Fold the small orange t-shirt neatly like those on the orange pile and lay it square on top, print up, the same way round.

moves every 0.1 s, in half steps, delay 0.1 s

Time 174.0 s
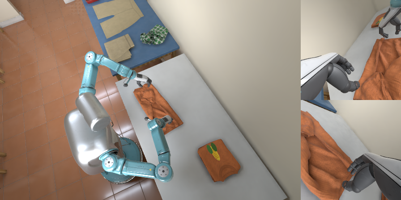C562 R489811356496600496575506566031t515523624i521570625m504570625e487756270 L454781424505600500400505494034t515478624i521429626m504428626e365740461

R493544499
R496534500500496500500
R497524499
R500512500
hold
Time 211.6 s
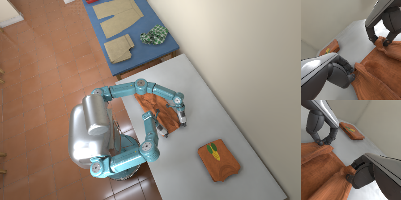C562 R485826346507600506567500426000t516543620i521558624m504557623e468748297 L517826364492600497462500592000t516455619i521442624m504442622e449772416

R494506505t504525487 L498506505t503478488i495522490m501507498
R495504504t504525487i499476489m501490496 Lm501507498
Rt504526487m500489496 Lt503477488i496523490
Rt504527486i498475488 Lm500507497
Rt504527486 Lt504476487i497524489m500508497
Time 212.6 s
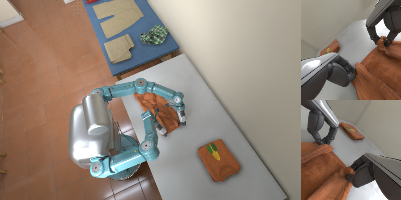C562 R484826347507600506567500426000t516543621i521557626m505556624e468748298 L516826365492600497462500592000t516454621i522443626m505445623e448772417

Rt504529484m500488494 Lt504474485i497526487
hold
R499502503 L499502503
R499494503e503508497 L498496505
R498484505i497473487e504512494 L496486506
R496476506e501504497 L497474508
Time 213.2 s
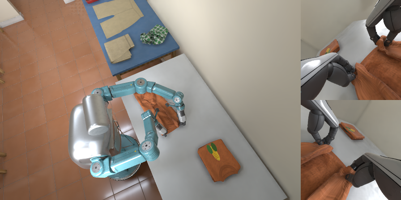C562 R483825347507600506567500426000t517543622i522557626m503555624e468749297 L516825365492600497462500592000t516454621i522443626m505446624e448772418

R493468510e497490503 L493464510
R492464512t504530484e497490503 L492464512
R491464515e500504504 L491464515
R490464516e502514504 L490464516
R490466516i498472486m502488494e501516506 L488468517
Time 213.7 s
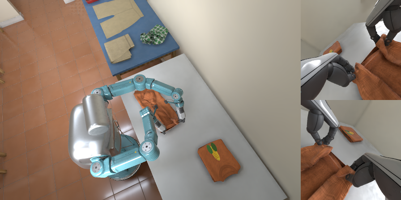C562 R482817350507600506567500426000t516543622i521557626m503555624e468748297 L514817368492600497462500592000t516454621i522443626m505446624e447767422

R489468518e498506510 L489466518501500502500
R488470521t504530483 L488468521
R486470522503498501500 L486470522501502502500
R485470524 L485470524501502502500
R482472523503500501500e488476521 L483470525502502504500
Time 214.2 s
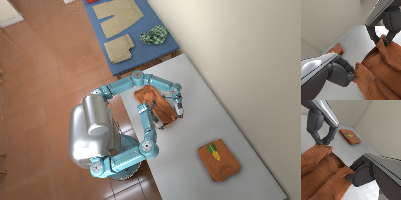C562 R479808355506600507568501426000t517543622i521557626m506555625e467749300 L511808374492600498462499593000t516454621i522443626m505446624e445763428

R481472526503500501500e486474522 L482472528503500503500
R482472528503500503500 L482474528503500503500
R484476527 L482478528503502503500
R485482524503500501500 L483480525502502504500
R487486519503498501500 L487484519502502504500
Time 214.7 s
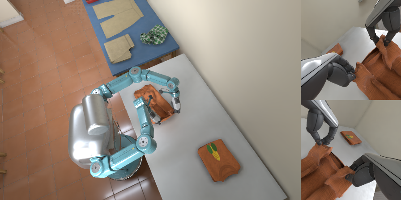C562 R474801362505599509568504426000t517543622i521557626m506555625e464744306 L506801381489599500463496593000t516454621i522443626m505446624e441759434

R489490514 L491490515
R494494507 L495496509
hold
hold
hold
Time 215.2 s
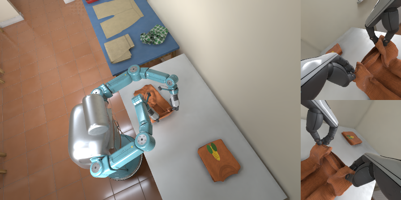C562 R471798365504599510568505427000t517543622i521557626m506555625e462743308 L504798384488599501464495593000t516454621i522443626m505446624e440758436

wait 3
B498504500
B495513500
B490524501
B485534501
B481543501
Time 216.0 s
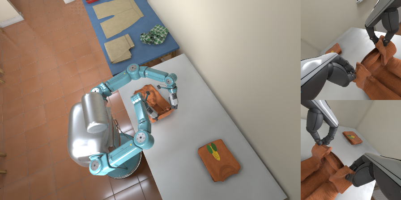C562 R469798370504599511568505427000t517543622i521557626m506555625e459743313 L501799389488599501464494593000t516454621i522443626m505446624e437758441

B479551501
R499500503 B477556501
B476558501
B476557502
B477555502
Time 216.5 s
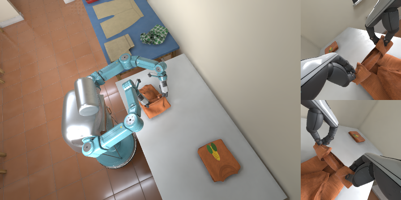C562 R452798397504599510569505427000t517543622i521557626m506555625e443743340 L484799416488599501464495593000t516454621i522443626m505446624e420758468

B478551501
B481544501
B485535501
B489526501
L503500497 B494516500
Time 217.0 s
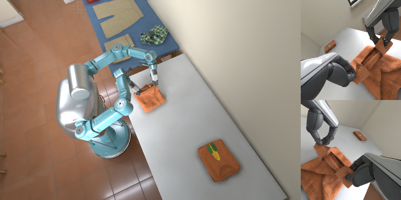C562 R436798422504599510569505428000t517543622i521557626m506555625e427743365 L468798442488599501463495593000t516454621i522443626m505446624e404758493

hold
L503500497502500499500
hold
hold
hold
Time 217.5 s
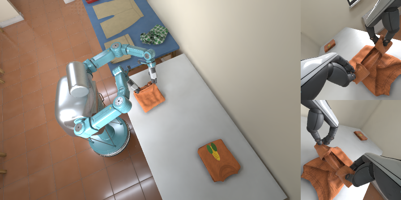C562 R434798425504599510569505428000t517543622i521557626m506555625e425743368 L466798445488599502463494593000t516454621i522443626m505446624e402758496

hold
hold
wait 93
R498504501 L498504501
R495510504 L495510504
R493518508 L493516508
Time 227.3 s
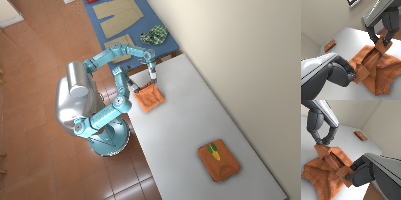C562 R434799425504599511569505428000t517543622i521557626m506555625e425743368 L466799445488599501463494593000t516454621i522443626m505446624e401758496

R491522509 L491522509
R489528509 L489528509
R489530509 L489530509
R490532511 L489532509
R491534509 L491534509
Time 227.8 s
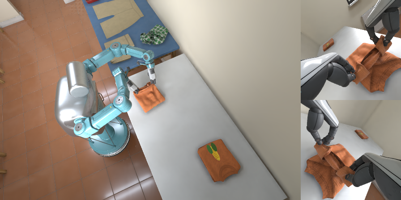C562 R431805428504599510569505428000t517543622i521557626m506555625e424746371 L463805447488599502463494593000t516454621i522443626m505446624e399761500

R492534506 L490536507
R490534507 L490534507
R491536509e500534509 L492534506
R494536505502502499500e501546508 L492534506500502500500
R495532502 L494532505
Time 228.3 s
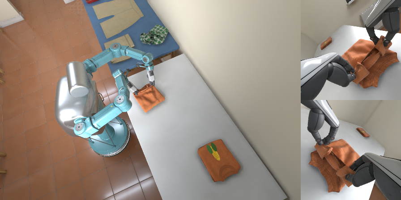C562 R429814430504599510569505428000t517543622i521557626m506555625e424753375 L461814449488599501463494593000t516454621i522443626m505446624e397766503

R495526502500502500500 L495528502
R495520502 L495522502
R496516502 L496516502
hold
L500502500
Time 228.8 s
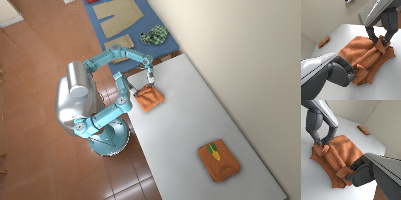C562 R427821431504599511568505427000t517543622i521557626m506555625e423758376 L459821450488599502464494593000t516454621i522443626m505446624e395769504

hold
hold
R500502504503500503500t503527486i498475488m499489495 L498500505503502501500t504477488i497524489m500508496
R496502511507500506500t501514494i499485493m499495497 L495500509505502502500t502489496i498514495m499503499e501488502
R494500511508500507500t499494501i500502498m499506500 L493500510508502503500t500510502i499497499m499492501
R492498510507500506500t499493502i500501499m499503500 L492500510508500503500t499511503i499498499m500495501
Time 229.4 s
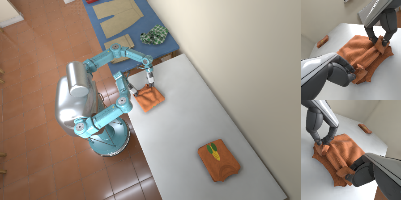C562 R427821432502599514568509427000t517543622i522557626m505555625e424759376 L459821451487599504465492593000t516455621i522443626m504446624e395768504

R492498512507500506500t498486502i499507499m499508500 L492498512508500503500t500518503i499492499m500489501
R492500512507498506500t499489502i499505501m499504501 L492500512509500505500t500510502i500495500m500497501
R492500512507498506500t500490500i500508500m500508500 L492500512508502503500t500509501i500492501m500493501
R492498512505500506500t500498500i500502500m500502500 L492498512508502503500t500503500i500497500m500498500
R493498514504500505500t500496500i500505500m500505500 L491498513506500504500t500504500i500496500m500496500
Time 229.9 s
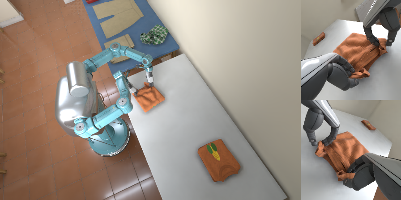C562 R425821435496598520568517428022t515528624i521565625m504565625e424760375 L457821455485598512466484593022t515472624i521435625m504435625e395766504

R494498511504500505500t500498500i500503500m500502500 L493498510505500502500t500501500i500499500m500499500
R496498511504498505500t500497500i500503500m500503500 L495496509505500502500t500503500i500498500m500497500
R497494508503498503500i500502500m500502500 L494494507505500502500i500498500
R497490508503500503500t500498500 L494492507
R499488507i500502500m500502500 L495488504503502501500i500498500m500499500
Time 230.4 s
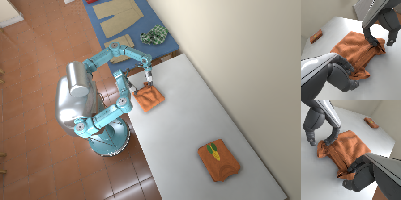C562 R423820438493597523567522429028t515525624i521569625m504569625e424760376 L455820457483597517466478592029t515475624i521432625m504431625e395765505

R501486506503500501500 L497484503503502501500t500501500m500499500
R502484504503500501500 L496484502503500501500
R501488502 L496490502
R501496502
hold
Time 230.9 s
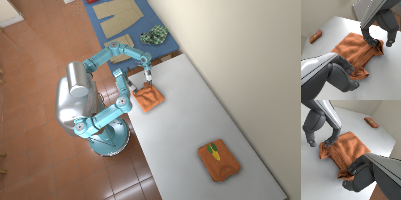C562 R423816440491596525567524430031t515524624i521570625m504570625e424758375 L454816458482597518467477591031t515476624i521430625m504430625e394763505

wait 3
R501500497 L501500497
R501500493 L501500493 B500503500
R501500487 L502500486 B501506500
R501500482 L501500482 B501509500
R503500477 L503500477 B501511500
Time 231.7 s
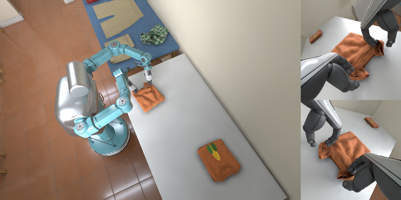C562 R423816440492596525567524430031t515524624i521570625m504570625e424758376 L454816458482597518467477591031t515476624i521430625m504430625e395763506

R504500474 L504500474 B501512500
R503500472 L503500472 B501513500
R504500470 L503500472e511492486 B501514500
R503500472 L503500472 B501514500
R502500475 L503500472 B501513500
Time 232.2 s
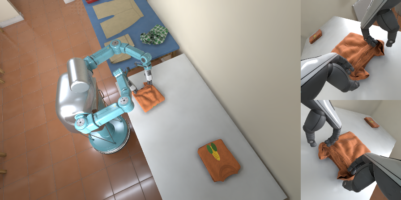C562 R423816439492596525567524430031t515524624i521570625m504570625e427758376 L454816458482597518467477591031t515476624i521430625m504430625e397762510

R503502477 L503500477 B501511500
R502500479 L502500481 B501509500
R501500487 L501500487 B500506500
R501500493 L501500493 B500503500
hold
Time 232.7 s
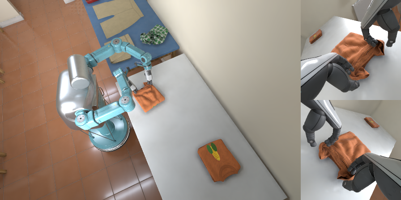C562 R423816440492596525567524430031t515524624i521570625m504570625e429758377 L454817458482597518467477591031t515476624i521430625m504430625e399762512

hold
R500500500
hold
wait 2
R500496500498500496500t500498500i500501500m500501500 L500496500497500499500t500502500i500498500m500498500
R500494500495500494500t500497500i500503500m500503500 L502494499492500497500t500503500i500497500m500497500
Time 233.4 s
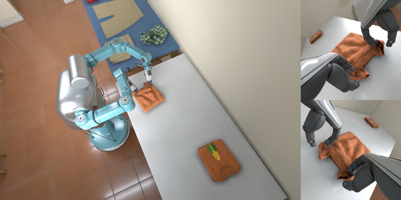C562 R423816439492597525567524430031t515524624i521570625m504570625e429758377 L454816458482597518467477591031t515476624i521430625m504430625e399762512

R499492498491498489500t500494500i500505500m500505500 L502492499487500495500t500505500i500495500m500495500
R500490496487500486500t501497500i500502500m500502500 L502490499484500494500t500503500i500498500m500498500
R500492496484500485500t501493500i500506500m500506500 L503492497481500493500t500507500i500494500m500494500
R500496496484500483500t500498500i500502500m500502500 L502498495479500492500t500503500i500498500m500498500
R500502496484502483500t500493500i500507500m500507500 L504502494477498493500t500507500i500493500m500493500
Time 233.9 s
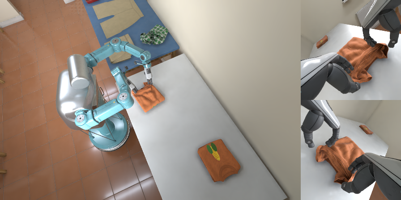C562 R424814438503599514569509428043t515518624i521576625m504576625e426755382 L455814457487599505466491594044t515482624i521424625m504424625e396764516

R500506496484502485500t500498500i500502500m500502500 L503506497479498492500t500502500i500498500m500498500
R500506496489502490500t500494500i500505500m500505500 L503508497486498493500t500505500i500495500m500495500
R501506497492502493500 L501506497489498496500
L501502497
R500502500
